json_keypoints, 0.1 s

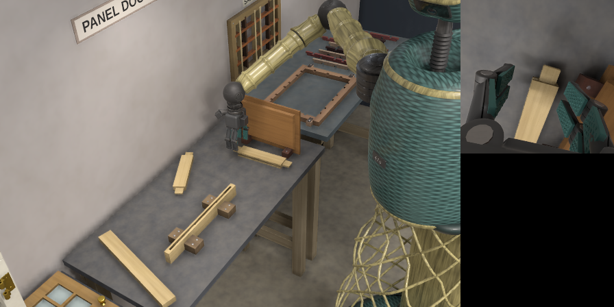R 369 -731 73, 0 0 -100, -78 -62 0, 74. Base. Camera 965 976 1397, -25 -75 -61, -93 36 -7
{"arm": {"points": [369.5, -730.9, 192.8, 406.0, -702.0, 72.7, 332.7, -760.7, 73.0]}, "base": [0.0, 0.0, 0.000]}

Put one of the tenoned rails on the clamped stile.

{"arm": {"points": [342.7, -709.5, 186.0, 379.4, -680.4, 66.0, 306.1, -739.1, 66.1]}, "base": [0.2, 0.0, 0.001]}
